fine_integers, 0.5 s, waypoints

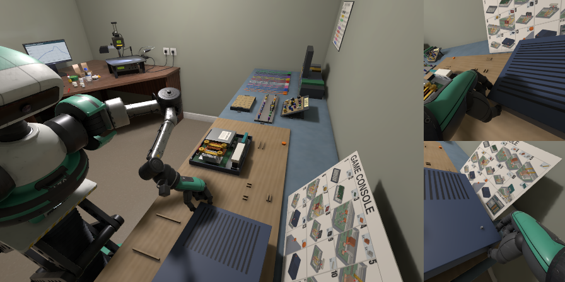R 700 -125 66, -6 28 -96, 76 64 14, 18, tips 12 24 124, 14 70 125, 7 45 63, -10 42 56, -22 41 51. L 503 165 65, 27 -9 -96, -73 -67 -14, 17, tips 11 -27 124, 14 -72 125, 6 -45 62, -10 -42 56, -22 -42 51. Base. Camera 699 -255 644, -29 78 -55, 94 34 -1
70025,-12528,6645,-12160,-26841,-3493,1801,1157,2436,12380,1431,7013,12497,652,4462,6262,-1046,4197,5615,-2199,4136,5098,50326,16454,6530,-28048,12723,-4468,1708,1141,-2655,12368,1403,-7199,12520,628,-4525,6223,-1005,-4218,5604,-2187,-4169,5096,0,0,0

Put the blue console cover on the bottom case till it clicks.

63834,-10557,10339,-16286,-24893,-3934,301,1665,4043,12028,1753,5414,12131,654,4466,6255,-1068,4217,5603,-2125,4053,5154,54877,21639,10388,-25851,17584,-4727,173,1608,-4204,11975,1770,-5340,12051,631,-4442,6279,-1053,-4169,5665,-2114,-4084,5159,-9,-13,4
